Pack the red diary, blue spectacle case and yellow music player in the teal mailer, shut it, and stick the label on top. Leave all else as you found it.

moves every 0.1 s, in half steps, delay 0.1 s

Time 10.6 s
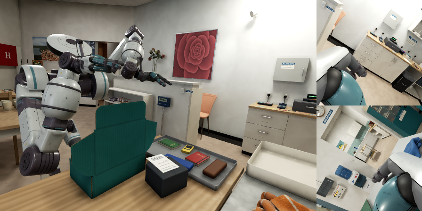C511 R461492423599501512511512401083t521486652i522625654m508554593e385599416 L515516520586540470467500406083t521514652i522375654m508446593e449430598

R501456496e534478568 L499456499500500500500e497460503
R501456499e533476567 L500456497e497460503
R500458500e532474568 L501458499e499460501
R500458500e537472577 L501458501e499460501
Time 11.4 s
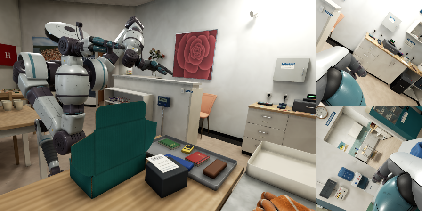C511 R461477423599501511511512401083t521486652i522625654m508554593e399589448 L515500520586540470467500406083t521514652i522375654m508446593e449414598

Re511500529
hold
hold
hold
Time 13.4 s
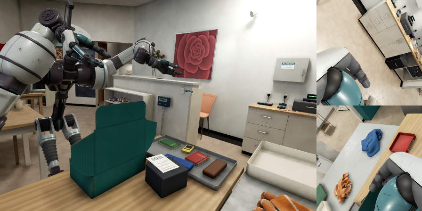C511 R448492405586546520496547412040t522515653i521597655m508554592e349546378 L533495525587512452466443425031t522480653i522411654m508446591e464450636

R478492477517498538500t500501500i500501500m500500501e432368452 L531498513460498504500t500499500i499494501
R480492478518500536500t500501500e441376466 L531500513460498504500
R481494476519502535500e446386476 L529500513460498504500
R478496474521502533500e451400484 L526502513462498505500
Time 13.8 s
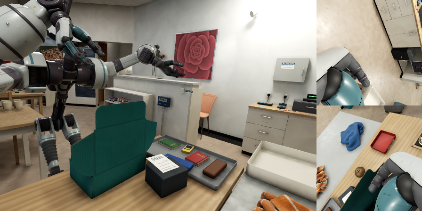C511 R443491401573563526482555418037t522518653i522597654m508554593e337521371 L539494528587501451469423444034t522479653i522405655m508445593e466467645

R478504468525504529500e459424491 L524504515461498507500
R476508464528506526500e459442494 L523506514461496507500
R478516460532508522500e457462495 L522510512461494507500
R478524454533508518500e452478496 L519514509461494507500
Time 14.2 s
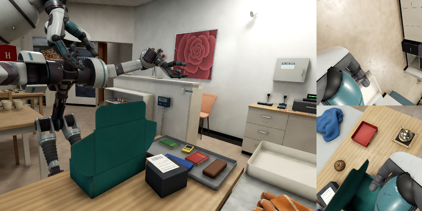C511 R438492396563570535470563429037t522518653i522598654m508554593e330510370 L544495531588493454474411463034t522479653i521405655m508445593e468482650

R479536450536508512500e440488496 L516516509462494508500
R480544448536508506500e433490498 L512518511462494508500
R482550444537510502500e426492499 L509520511462492508500
R486554442538510498500e428500501 L506528508462490508500
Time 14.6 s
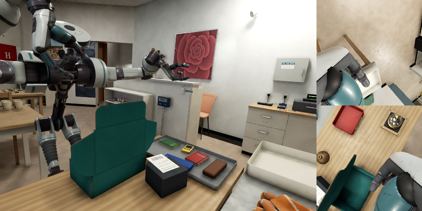C511 R434501385561562550461578451037t522518653i521598654m508554593e316506369 L547498533591486462482402491034t522479653i521405655m508445593e472511651

R488562439538510495500e438520502 L503534506463486507500
R493566438538510495500 L499536501463486507500
R497574434537510496500 L493540496463484507500
R504582432535512498500 L493548493465482505500
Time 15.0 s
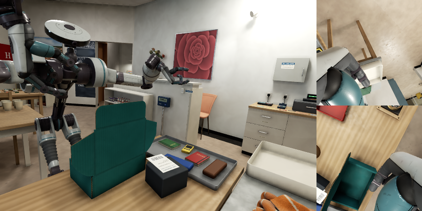C511 R432511375566547559461588474037t522518653i521598654m508554593e307509369 L547504535595483473486402512034t522479653i521405655m508445593e473526649

R509584429532518498500 L490546488466478504500
R515584429533522501500 L490550482466478504500e515540473
R521578432527524504500e510532501 L489548476466476504500e524560454
R524568440523524505500e516522501 L491548472470478505500e527578440
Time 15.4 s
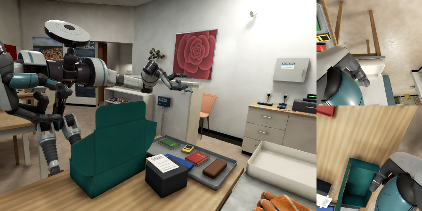C511 R434528361573532560459591501037t522518653i521598654m508554593e306519369 L545514533598482492485407534034t522479653i521405655m508445593e475535645

R517540464513516504500 L495528479482486502500
hold
R499500501
R497496503
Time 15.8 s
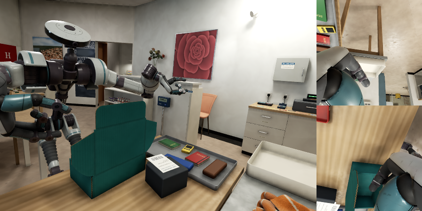C511 R438535354578529556458590512037t522518653i522598654m508554593e308522369 L545519530598483502483411543034t522479653i521405655m508445593e478546637

hold
R506506494501504501500 L501512490493494502500
R508518486506508503500 L501526473483484503500
R508520483507508501500 L500538456475476504500
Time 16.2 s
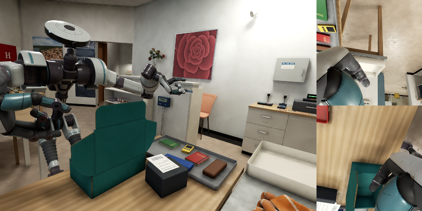C511 R438536353579529554457589514037t522518653i522598654m508554593e309523369 L544521529598484508482413546034t522479653i521405655m508445593e480551632

L503538448470472505500
R501504496 L506536445470472505500
L506532445470472505500
L510530443470474505500
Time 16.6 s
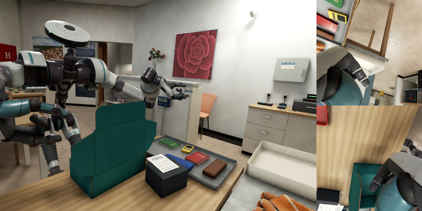C511 R439538352580528553458589516037t522518653i521598654m508554593e309524369 L545529519595491529475423559034t522479653i521405655m508445593e484567609

L514526439472474506500
L518524437472474506500
L520522439472474506500
L521522440471474508500
